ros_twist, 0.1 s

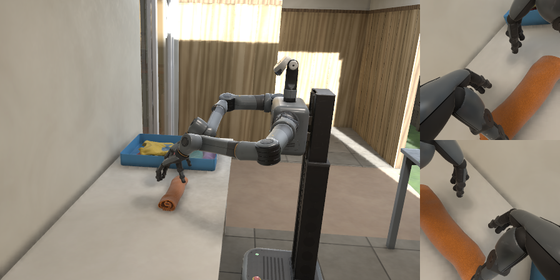R 584 166 924, -3 0 -100, 96 28 -2, 95, tips 17 -9 123, 29 103 125, 6 102 125, -18 102 121. L 576 333 920, -3 0 -100, -97 26 3, 94, tips 17 9 123, 29 -102 125, 6 -102 125, -18 -102 121. Base. Camera 216 1862 1605, 12 -95 -30, -99 -13 3

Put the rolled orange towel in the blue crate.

right_twist: {linear: {x: -0.002, y: 0.077, z: -0.068}, angular: {x: 0.01, y: -0.05, z: 0.01}}
right_gripper: {position: 0.095}
right_thumb: {thumb_x: 0.000, thumb_y: 0.000, thumb_z: 0.000}
right_index: {index_x: 0.000, index_y: 0.000, index_z: 0.000}
right_middle: {middle_x: 0.000, middle_y: 0.000, middle_z: 0.000}
right_ring: {ring_x: 0.000, ring_y: 0.000, ring_z: 0.000}
left_twist: {linear: {x: -0.006, y: 0.074, z: -0.064}, angular: {x: 0.03, y: -0.06, z: -0.05}}
left_gripper: {position: 0.094}
left_thumb: {thumb_x: 0.000, thumb_y: 0.000, thumb_z: 0.000}
left_index: {index_x: 0.000, index_y: 0.000, index_z: 0.000}
left_middle: {middle_x: 0.000, middle_y: 0.000, middle_z: 0.000}
left_ring: {ring_x: -0.001, ring_y: -0.011, ring_z: 0.003}
cmd_vel: {linear: {x: 0.000, y: 0.000}, angular: {z: 0.00}}
